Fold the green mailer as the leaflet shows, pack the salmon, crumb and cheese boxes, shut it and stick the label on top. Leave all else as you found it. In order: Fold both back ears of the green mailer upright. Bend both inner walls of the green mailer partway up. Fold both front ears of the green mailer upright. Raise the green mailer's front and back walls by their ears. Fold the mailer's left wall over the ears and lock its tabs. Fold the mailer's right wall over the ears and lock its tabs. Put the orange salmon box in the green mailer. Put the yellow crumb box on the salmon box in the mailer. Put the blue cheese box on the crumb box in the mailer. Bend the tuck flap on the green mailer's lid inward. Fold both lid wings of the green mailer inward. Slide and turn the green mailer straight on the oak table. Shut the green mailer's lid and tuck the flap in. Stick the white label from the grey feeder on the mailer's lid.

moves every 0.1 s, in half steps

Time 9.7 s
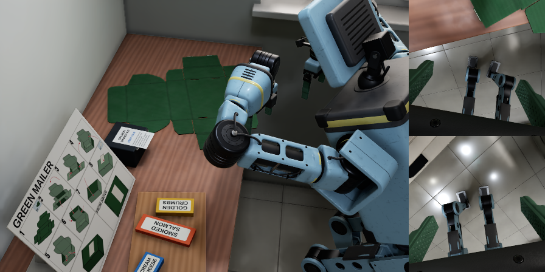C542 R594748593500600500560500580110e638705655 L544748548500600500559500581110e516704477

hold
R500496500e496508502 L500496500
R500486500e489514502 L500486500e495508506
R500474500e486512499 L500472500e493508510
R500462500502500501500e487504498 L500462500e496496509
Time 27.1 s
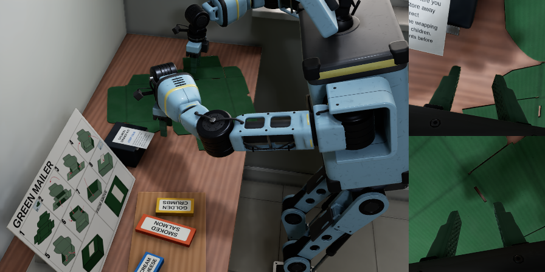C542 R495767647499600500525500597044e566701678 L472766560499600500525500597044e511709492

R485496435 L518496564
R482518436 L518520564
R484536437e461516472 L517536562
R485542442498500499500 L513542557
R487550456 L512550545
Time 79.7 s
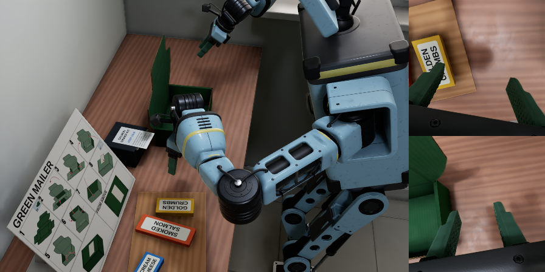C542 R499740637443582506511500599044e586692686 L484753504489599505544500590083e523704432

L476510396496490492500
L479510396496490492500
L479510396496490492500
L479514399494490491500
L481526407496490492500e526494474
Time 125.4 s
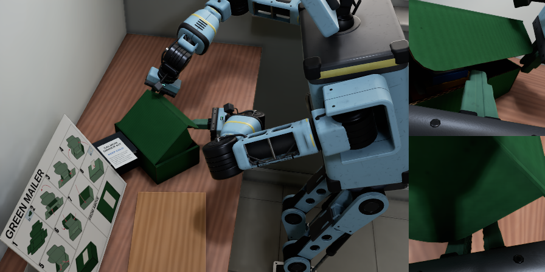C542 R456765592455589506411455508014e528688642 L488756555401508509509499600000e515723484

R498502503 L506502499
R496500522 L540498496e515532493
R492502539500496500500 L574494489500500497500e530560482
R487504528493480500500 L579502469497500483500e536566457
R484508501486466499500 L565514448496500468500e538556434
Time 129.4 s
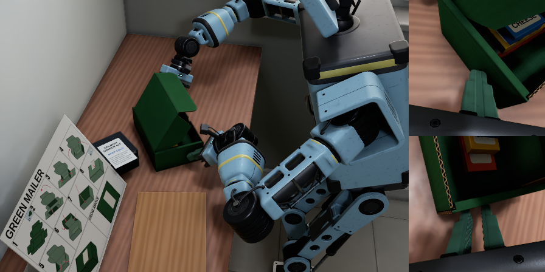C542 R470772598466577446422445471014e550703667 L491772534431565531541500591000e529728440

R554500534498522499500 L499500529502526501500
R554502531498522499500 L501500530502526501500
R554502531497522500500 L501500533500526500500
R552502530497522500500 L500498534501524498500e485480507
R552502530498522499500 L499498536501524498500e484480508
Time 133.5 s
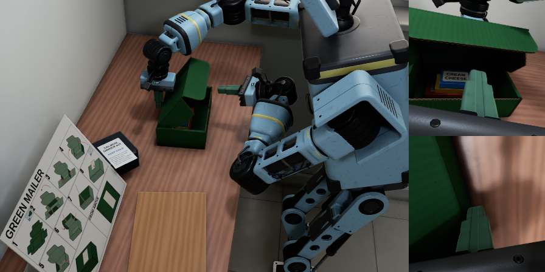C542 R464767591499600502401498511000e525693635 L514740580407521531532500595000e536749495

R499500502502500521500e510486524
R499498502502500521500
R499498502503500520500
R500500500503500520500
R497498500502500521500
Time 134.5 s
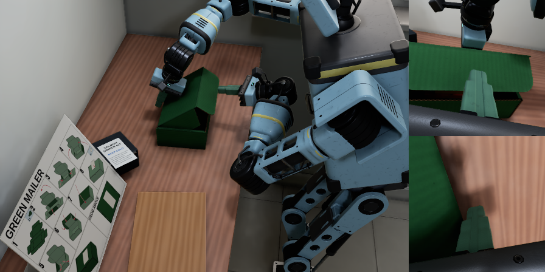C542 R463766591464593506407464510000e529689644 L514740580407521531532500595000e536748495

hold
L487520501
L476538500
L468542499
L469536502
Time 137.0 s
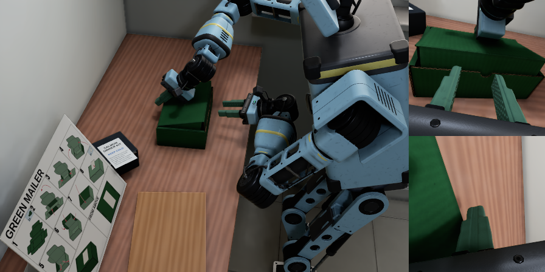C542 R462764591431571509429430507000e532693649 L517755574408525529530500595042e541755485

R497498500502500524500 L493468401496492482540e555540434
R497498500504500522500 L485468398494490481540e564538438
R499498502504500522500 L480468402494490481532e566532454
R499498502502500524500 L461474410495490479500e542518466
R498500503502500521500 L439480421495490479500
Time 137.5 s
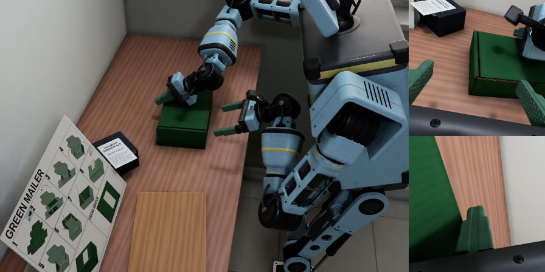C542 R462762591416554510446416505000e533698649 L512745546413545520522499598110e556763471

R498500503502500514500 L417486445496490482500
R498500503502502504500 L405496468497490483500
R499486504498504486500 L398502481499492484500e455476504
R502466504492508470500 L398502488499494484500e453472508
R511458505484518471500 L398500488498494486500e455470512
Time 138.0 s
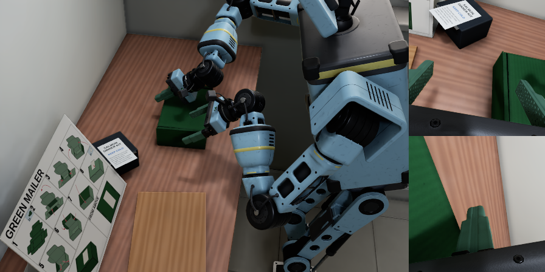C542 R462760592418557512444418507000e533694650 L490744536419557512515499599110e546758470

R526468509476530478500 L398502488498492486500e457468516
R532480513475536484500 L398504491498492486500e454468519
R532478513473540486500 L395502491499494487500
R535482513472540487500e506492509 L397504489501494486500
R535480513474540488500 L399502489498494486500
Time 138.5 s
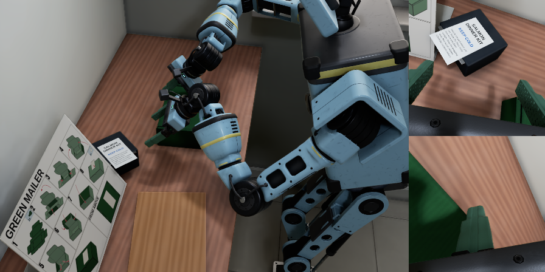C542 R470752595436575519439436546000e535690653 L459745533428569506507499600110e533748475

R535480513474540488500 L400504492498494486500
R533482512475540487500 L400506495499494487500
R533482512475540487500 L406512496500494490500
R535482510474540488500 L413516501499496492500
R535482510474540488500 L421522507499496494500
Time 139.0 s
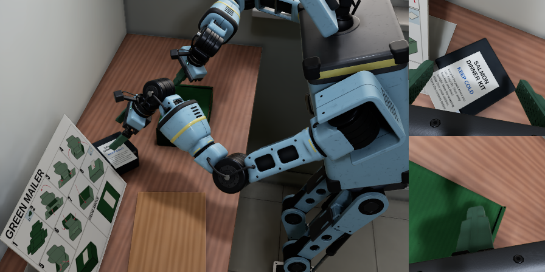C542 R479746598453586521457457580000e537690656 L433748531436577501502500600110e522735484

R535480510475538487500 L427524509500496497500
R533480509475538487500 L431528510500496497500
R533480509474540488500e516492519 L440526511
R534480507474540488500 L464516509498498499500
R534478507474540488500 L488506503
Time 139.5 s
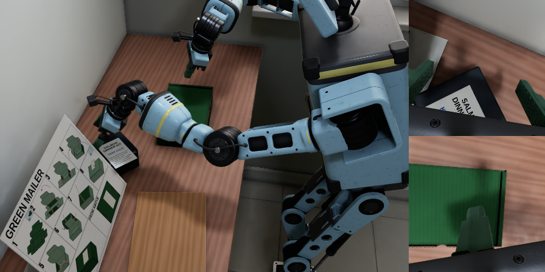C542 R488741601469594513488482598000e542689661 L417754533439579500499499600110e516721495

R534480507475538487500
R530482507478534489500
R518488503487522493500
R506496502
R500502500498500499500
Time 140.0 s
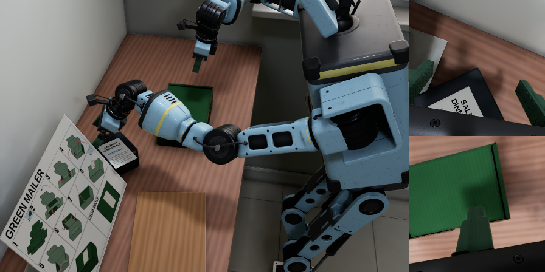C542 R495737602478597505512498599000e545689665 L417754533439579499499500600110e516721495

hold
hold
L496524499
L490548500
L493554500
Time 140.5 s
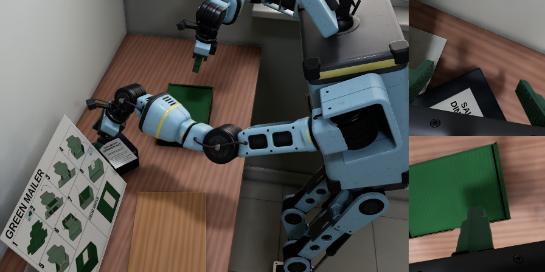C542 R495737602478598504512498599000e546690665 L416759533439579499499500600110e516721496

L500542500
L514526501
L524510500500496500500
L526500509499486502500
L529504521500478500500
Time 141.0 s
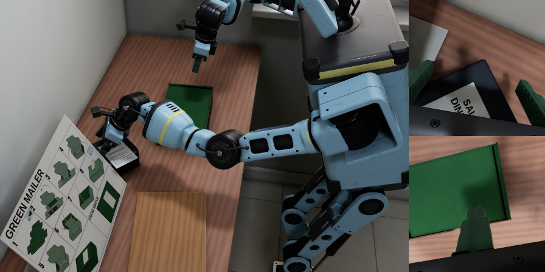C542 R494737602478598504511498599000e546690665 L418764533438579498497501600110e518726496

L534504532501472498500
L535504533502472497500
L538504530504472498500
L538504525503470500500
L539504521503470500500e508496526
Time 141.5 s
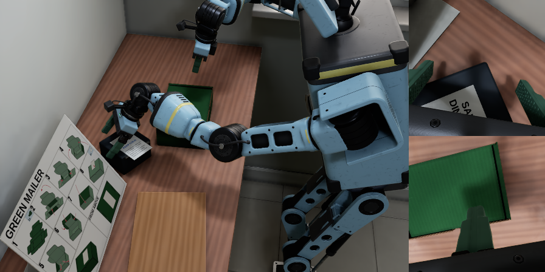C542 R494737602478598504511498599000e546690665 L426764538441578481471502596110e521726503

L539504521504472498500
L527504514504480498500
L515504511
hold
L505504506503498500500
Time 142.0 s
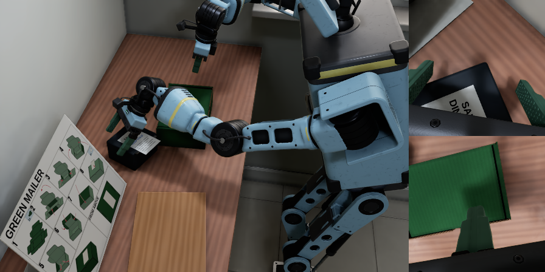C542 R494737602478598504511498599000e546689665 L431764540444578474459501591110e522726506

hold
L505500506
L504484498503502500500
L506462492502508504500
L511438491500512507500
L518436496498512506500
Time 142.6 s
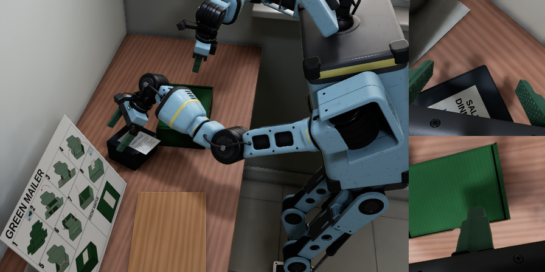C542 R495737602478597504511498599000e546689665 L433757539440577477465500594110e522729501

L513458499498508503500
L506488499
hold
L500500500
L503500500503500502460
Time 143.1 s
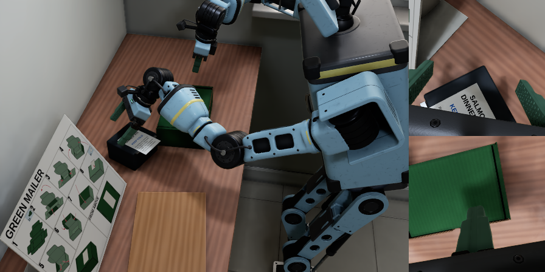C542 R494737602478598504511498599000e546689665 L434752539438576479468500595110e522730499

L523498492519498504460
L544496483534496505460
L556492477543494506460
L561490477547494507460e547568448
L562492476547494507460
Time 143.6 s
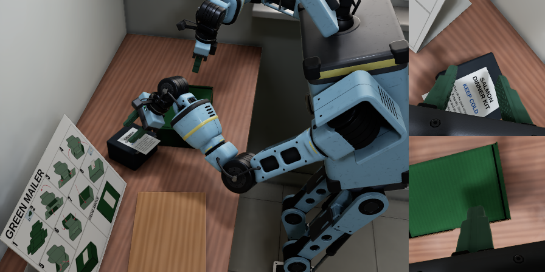C542 R494737602478598504511498599000e546689665 L446750535435576500466470589044e531745489

L559492476545494506470
L559494476545494506500
L561496477546494508500
L561502477546494508500
L559504476545494506500
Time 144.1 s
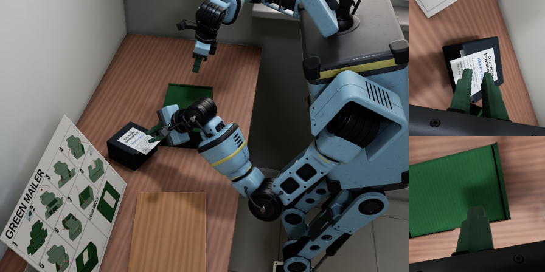C542 R494737602478598504511498599000e546689665 L461748529430567525465437569014e551761480

L559508476545494506500
L559512476546494508500e607538471
L555514478546494508500
L544518483545496510500
L512528501541498515500
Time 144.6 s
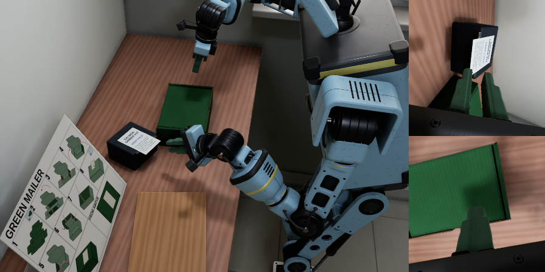C542 R495737602478598504511498599000e546690665 L477751523424546546467412534014e579770473

L479538519533498519500
L456542530523498519500
L451536534514498518500
L465520521509500511500
hold
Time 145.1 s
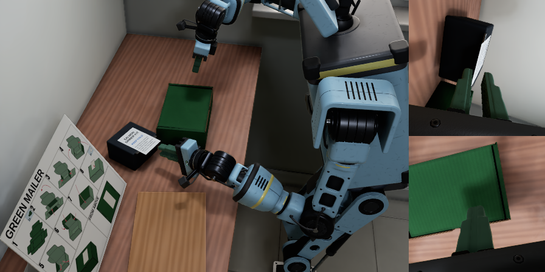C542 R494737602478598504511498599000e546690665 L469760529418521553482402511014e583771474

hold
hold
L485504514
L470510528
L463510530
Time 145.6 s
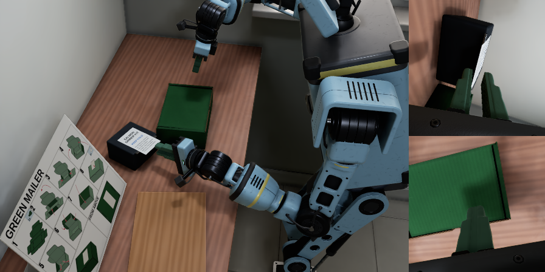C542 R495737602478597504511498599000e546690665 L466761532418521554483402511014e580770477

L468508524
L481504513
L494502505
hold
hold
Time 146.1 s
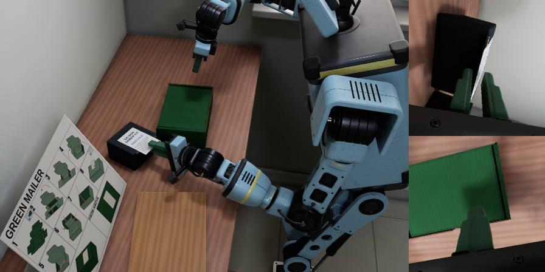C542 R495737602478597504511498599000e546690665 L461762535418521554482402511014e576770479

L500498500500500500486
L500496500
L500494500
L501502498
L501504498
hold
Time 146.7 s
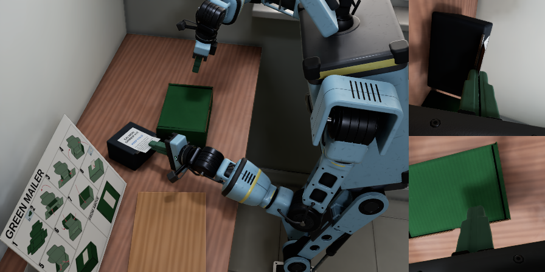C542 R494737602478598504511498599000e546690665 L461761536418520554483402511000e576770480

R500498500
hold
Le499500494
Le489498470
Le477494446
Le471490437
